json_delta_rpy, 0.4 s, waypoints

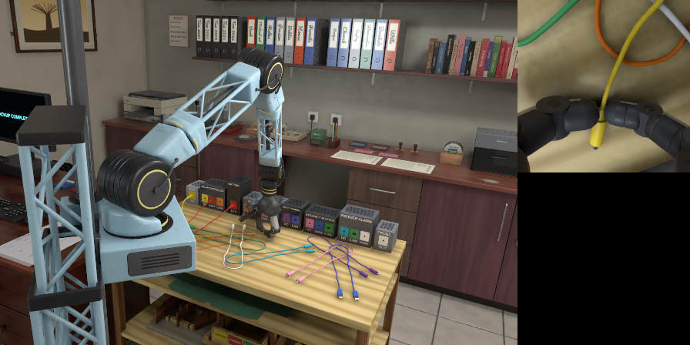R 574 473 803, -2 8 -100, -26 96 8, 3, tips 0 -16 156, 30 124 157, 0 11 160, -30 124 157. Base. Camera -9 -986 1565, 33 89 -31, 94 -34 4

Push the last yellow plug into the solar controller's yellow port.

{"arm": {"position": {"x": -0.7, "y": 0.7, "z": 5.5}, "rotation": {"roll": 0.2, "pitch": 0.1, "yaw": 0.0}, "grip": 0.00, "thumb": {"thumb_x": 0.0, "thumb_y": 2.7, "thumb_z": 0.8}, "index": {"index_x": 0.0, "index_y": -11.8, "index_z": 9.2}, "middle": {"middle_x": 0.0, "middle_y": -4.9, "middle_z": -2.1}, "ring": {"ring_x": 0.0, "ring_y": -12.2, "ring_z": 9.6}}}
